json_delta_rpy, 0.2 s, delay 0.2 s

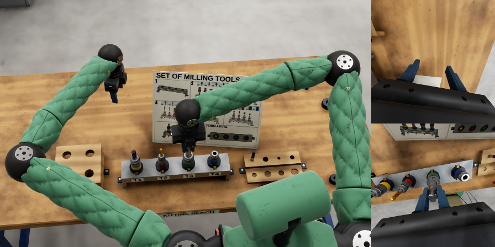R 505 217 997, 0 0 -100, 8 -100 0, 20. L 803 477 952, 0 0 -100, 97 -23 0, 65. Base. Camera -387 272 2426, 57 -3 -82, -5 -100 0

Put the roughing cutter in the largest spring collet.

{"right": {"position": {"x": -0.1, "y": 0.0, "z": -4.7}, "grip": 0.00}}
